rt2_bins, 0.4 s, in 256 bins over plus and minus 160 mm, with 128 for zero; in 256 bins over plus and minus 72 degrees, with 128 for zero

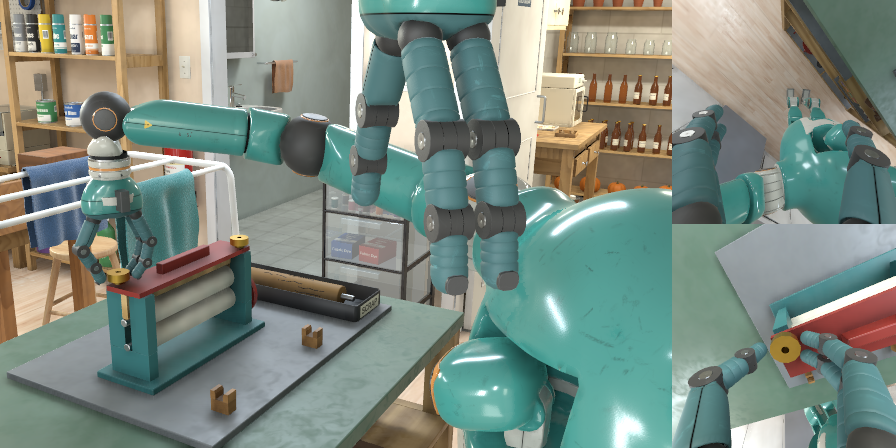R 492 -547 1052, 0 0 -100, -90 -43 0, 37, tips 0 -28 145, 12 26 147, -12 26 147. L 317 195 1325, 0 0 -100, 0 -100 0, 126, tips 0 75 145, 12 -74 147, -12 -74 147. Base. Camera 449 521 1416, -26 -93 -27, -96 27 1

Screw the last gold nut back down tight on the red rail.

0 128 128 128 127 128 219 181 128 128 128 128 128 128 128 128 128 128 128 128 128 128 128 0 128 128 128 128 128 128 128 128 128 128 128 128
